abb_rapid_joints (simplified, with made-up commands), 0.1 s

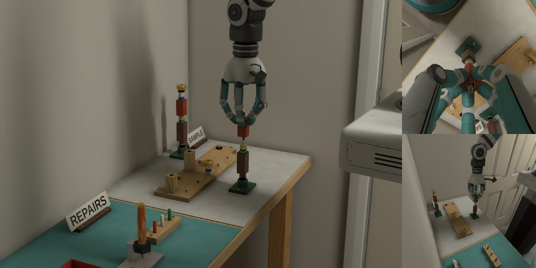R joints 10 23 117 4 42 -9, 512 -64 183, -3 5 -100, 100 -6 -3, 18, tips 0 -16 147, 18 -6 148, 11 15 146, -11 13 147, -15 -4 146. Torso joints 824. Camera -236 1257 683, 52 -79 -34, -84 -55 0
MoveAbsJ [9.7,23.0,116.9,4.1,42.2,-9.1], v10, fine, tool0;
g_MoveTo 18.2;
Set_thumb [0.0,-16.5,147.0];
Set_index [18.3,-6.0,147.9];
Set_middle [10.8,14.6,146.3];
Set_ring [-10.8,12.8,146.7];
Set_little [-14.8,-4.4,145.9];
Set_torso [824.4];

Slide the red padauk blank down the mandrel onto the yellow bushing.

MoveAbsJ [9.8,25.0,117.3,4.3,39.6,-9.5], v150, fine, tool0;
g_MoveTo 3.6;
Set_thumb [1.0,-4.5,141.0];
Set_index [-0.7,0.0,137.7];
Set_middle [1.8,0.6,137.3];
Set_ring [0.2,9.8,141.7];
Set_little [-4.8,-9.4,140.9];
